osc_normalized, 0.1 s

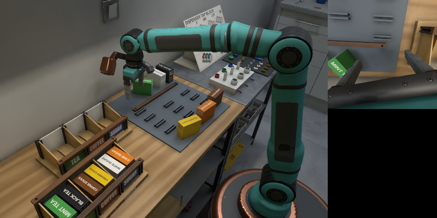R 714 197 119, 0 0 -100, -29 96 0, 104. Camera 20 881 780, 48 -62 -62, -77 -64 5

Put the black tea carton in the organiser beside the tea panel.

[0.030, -0.119, -0.001, -0.004, -0.003, 0.194, -0.89]
